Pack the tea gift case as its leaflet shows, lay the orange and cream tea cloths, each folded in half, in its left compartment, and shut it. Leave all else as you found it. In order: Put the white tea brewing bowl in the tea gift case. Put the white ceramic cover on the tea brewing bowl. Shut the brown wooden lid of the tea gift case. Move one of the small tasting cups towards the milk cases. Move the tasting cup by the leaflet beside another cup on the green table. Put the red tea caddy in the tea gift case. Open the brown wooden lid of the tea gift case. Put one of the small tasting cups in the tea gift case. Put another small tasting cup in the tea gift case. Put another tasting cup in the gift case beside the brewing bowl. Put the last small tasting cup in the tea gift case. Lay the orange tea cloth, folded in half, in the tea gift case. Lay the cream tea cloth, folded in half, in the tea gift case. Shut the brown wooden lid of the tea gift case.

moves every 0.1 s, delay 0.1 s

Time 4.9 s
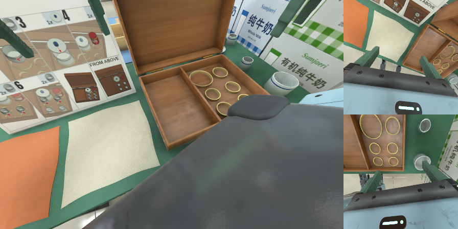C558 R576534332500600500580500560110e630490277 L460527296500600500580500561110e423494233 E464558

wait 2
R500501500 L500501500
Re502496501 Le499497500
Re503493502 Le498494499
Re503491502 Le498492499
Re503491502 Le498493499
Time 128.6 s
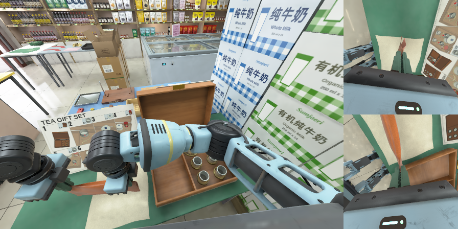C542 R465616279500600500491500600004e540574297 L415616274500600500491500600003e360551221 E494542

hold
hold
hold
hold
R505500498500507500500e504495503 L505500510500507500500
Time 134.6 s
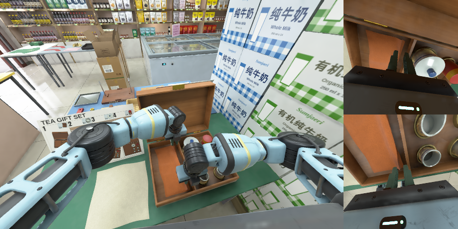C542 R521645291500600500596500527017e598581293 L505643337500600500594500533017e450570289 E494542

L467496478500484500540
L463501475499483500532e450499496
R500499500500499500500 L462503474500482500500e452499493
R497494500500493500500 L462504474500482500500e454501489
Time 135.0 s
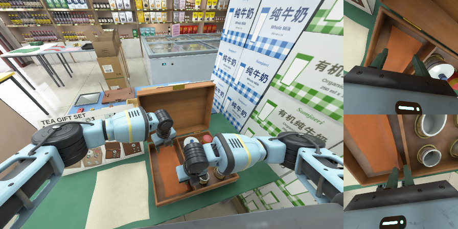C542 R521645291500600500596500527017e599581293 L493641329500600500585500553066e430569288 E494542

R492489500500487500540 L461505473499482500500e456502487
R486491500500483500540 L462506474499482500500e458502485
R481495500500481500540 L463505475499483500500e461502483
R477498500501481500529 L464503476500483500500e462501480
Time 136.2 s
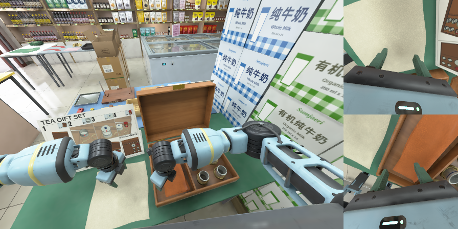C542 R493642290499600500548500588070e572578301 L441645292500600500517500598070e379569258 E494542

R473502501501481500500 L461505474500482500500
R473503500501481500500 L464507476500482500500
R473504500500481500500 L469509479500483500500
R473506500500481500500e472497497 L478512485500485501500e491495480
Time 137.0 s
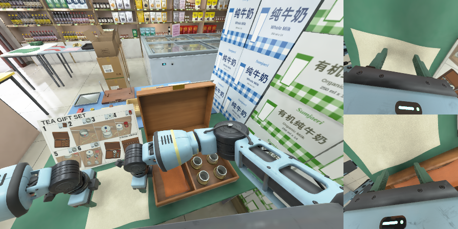C542 R471648290500600500491500600070e549577299 L420652278500600500475500597070e365566234 E494542

R493516500500486500500
R498509501501492500500
hold
R500500500
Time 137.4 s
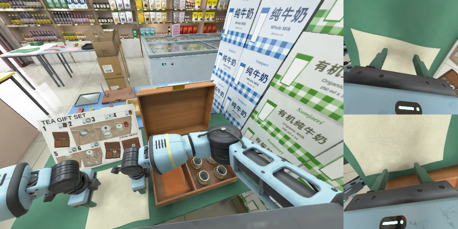C542 R468653290500600500475500597070e544579297 L420652278500600500475500597070e365566234 E494542

hold
R500501499 L499501499
R498507497500499500500 L497507495500499500500
R497513494 L495513491
R498514495500499500500 L496514494
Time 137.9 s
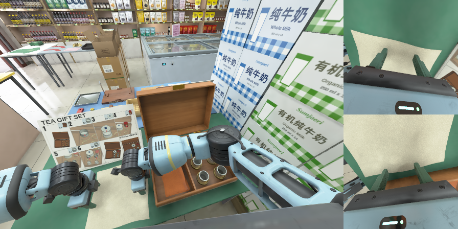C542 R468655289500600500474500597070e543580297 L420654276500600500475500597070e365566233 E494542

R499512499 L499512498
R500509501 L501508500
R501506500 L500506500
R500503500 L500503500
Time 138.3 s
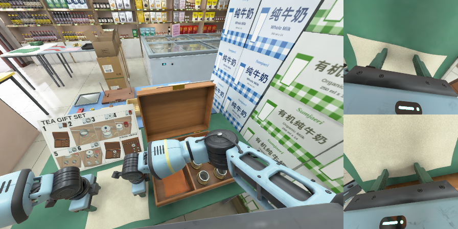C542 R468660288500600500474500597070e542582295 L419659275500600500474500597070e365568233 E494542

hold
hold
R500502500499500500494 L500502500500499500494
hold
L500502500500500500494
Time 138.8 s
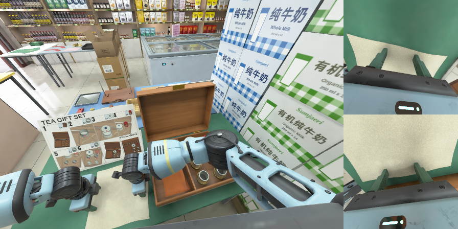C542 R467660289500600500474500597070e542583295 L419659275500600500474500597066e365568233 E494542

R501502499500500500494
L499502501500500500494
R500502500499500500494
L500502500500500500494
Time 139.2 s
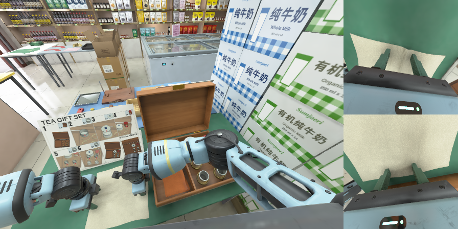C542 R467660289500600501474499597058e542583295 L419659275500600500474500597055e365568233 E494542

R500502500500500500494
L500502500500500500494
R501502499500500500494
L500502500500500500494
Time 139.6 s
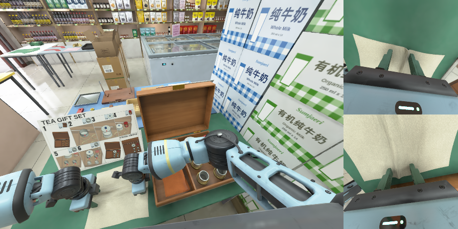C542 R467660289500600500474499596047e542583295 L419659275500600500474500597045e365568233 E494542

R501502500499500500494
L499502500500500500494
R500502501500500499494
L499502500500500500494
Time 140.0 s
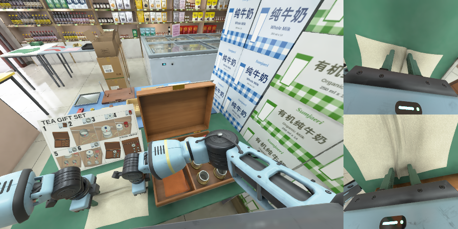C542 R467660288499600500474500596036e543583295 L419659275500600500474500597034e365568233 E494542

R501502500500500500494
L500502500500500500494
R501502500500500500494
L499502501500500500494
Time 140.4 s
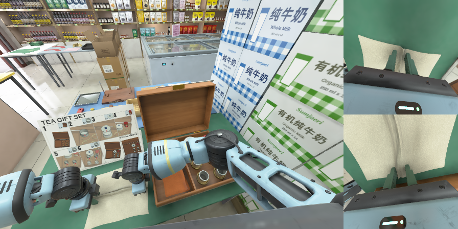C542 R467660288500600500473500596025e542583295 L419659275500600500474500597023e365568233 E494542

R500502500500501500494
L499502500500500500494
R501502500499500500495
L500502500500500500496
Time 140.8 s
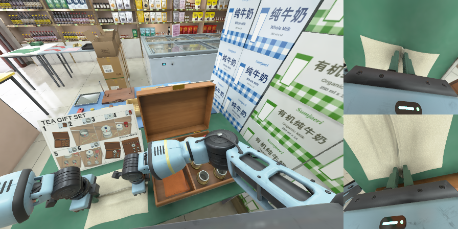C542 R467660288499600500474499597014e542583295 L419659275500600500474500597012e365568233 E494542

R501502500500500499497
L500502500500500500497
R501502500500500500497
L500502499
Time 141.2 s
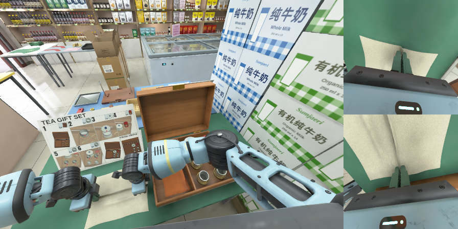C542 R467660288500600500474500597004e542583295 L419659275500600500474500596003e365568233 E494542

hold
R501502500500500499504
hold
hold
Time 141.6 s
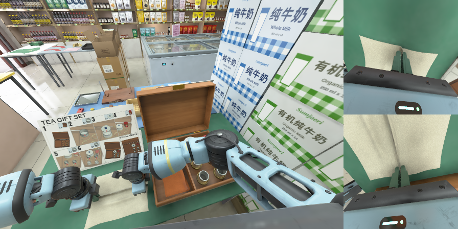C542 R467660288500600500474500597004e543583295 L419659275500600500474500596003e365568233 E494542

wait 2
R500488500 L500488499
R500474500e502484508 L500474499
R500465500 L501465500
R500464499 L501464500
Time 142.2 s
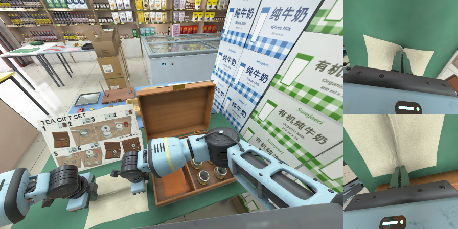C542 R467654288500600500474500597004e543579296 L419653275500600500474500596003e364566231 E494542

R499465499 L501465501
R499468500 L500468501
R500471500500499500500 L500471500
R500473500 L500472500e497486497
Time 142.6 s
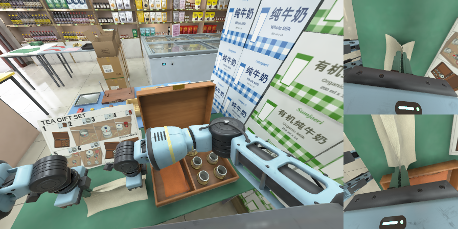C542 R467639288500600500474500597004e544572299 L419638275500600500474500597003e362561228 E494542

R500471500 L500470500e498487498
R501467500499501500500e501480505 L501467502
R505467498500506500500 L503468507499505500500
R508470496500511500500 L505471514499511500500
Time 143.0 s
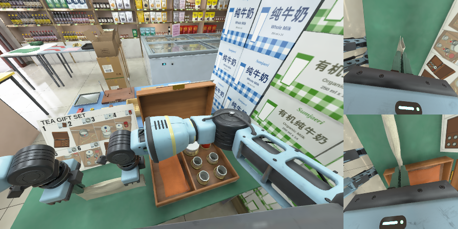C542 R468625288500600500474500597004e545565301 L419624275500600500474500597003e361555227 E494542

R511483493500515499500 L507483520500516500500
R511494492500517499500 L509493524500518500500
R511499492499519500500 L511499525500518500500
R510501492499519500500 L512500524500518500500
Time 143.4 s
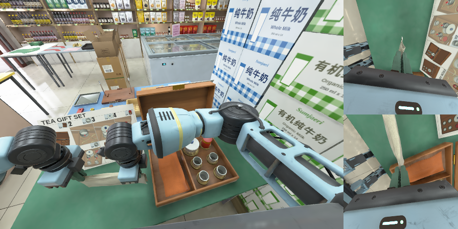C542 R472617286500600501495499600004e548561303 L422616283500600500496500600003e363554235 E494542

R509501492500519500500 L513501524500519500500
R508501492500518500500 L514501524500519500500
R506501493500518500500 L515501524501519500500
R505501493500519499500 L516500523501518500500
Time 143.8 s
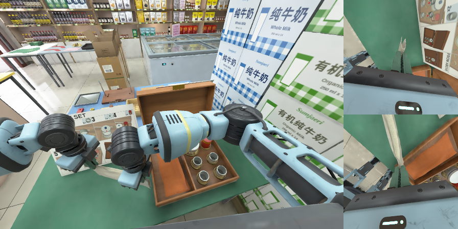C542 R476617282500600500524500597004e551563304 L428616294500600499524501597003e368555246 E494542

R504501493500519499500 L517500523500519500500
R503500494500518500500 L518501522500519500500e516498524
R503500495499518500500 L519501522500518500500
R502501495499519500500 L520500521500518500500
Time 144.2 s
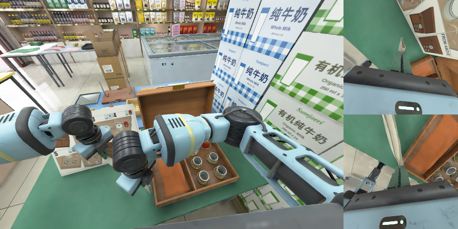C542 R478617279500600500550500586004e552565303 L435617304500600500551500586003e375556257 E494542

R500501496500519500500e499501499 L522500520500519500500
R499500496500519500500 L522501520500519500500
R498500497500519500500 L522501519500518499500
R498501498500518500500 L524501518500518499500
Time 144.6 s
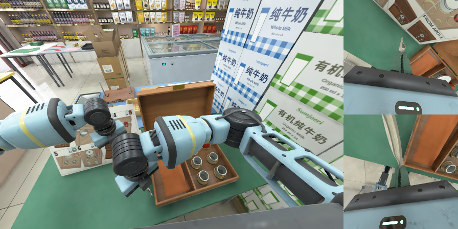C542 R478617278500600500573500569004e552567303 L444617314499600500573501568003e384556267 E494542

R498500500500518500500 L524500517501519500500
R498501501500519500500 L525501516501519500500
R499505502500519500500 L528505515500518500500
R503510503500517500500 L532510515500517500500
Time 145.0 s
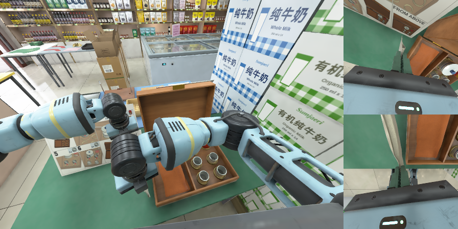C542 R477618277500600500587500549004e551569302 L453617321500600500588500548003e393557275 E494542

R515521506500512500500 L534521514500512500500e533508518
R527529508500506500500 L536529512501506500500e535512516
R537527510 L540527511e539514515
R541521511 L542521511e541512513
